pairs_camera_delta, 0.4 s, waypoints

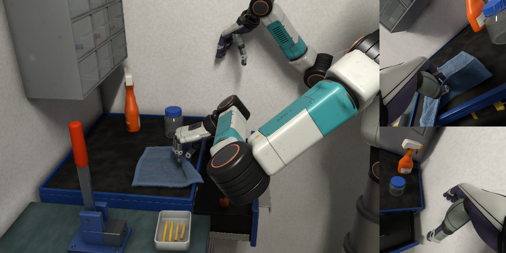R 141 -236 1240, 2 89 45, -68 -32 66, 93, tips 15 -10 122, 21 103 119, 4 105 123, -13 105 119, -28 101 98. L -25 91 1098, -24 86 45, 97 25 4, 1, tips 15 -38 124, 21 -58 122, 4 -50 124, -12 -48 120, -28 -51 106. Camera 765, -2 -89 -45

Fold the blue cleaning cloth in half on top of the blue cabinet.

R: position x=+0 y=+0 z=+0 | L: position x=-45 y=-1 z=+4 rotation rx=-0.2 ry=+1.6 rz=-3.4 grip=-1 thumb thumb_x=+0 thumb_y=-4 thumb_z=-1 index index_x=+0 index_y=-2 index_z=+1 middle middle_x=+0 middle_y=+2 middle_z=-1 little little_x=+0 little_y=+0 little_z=+0
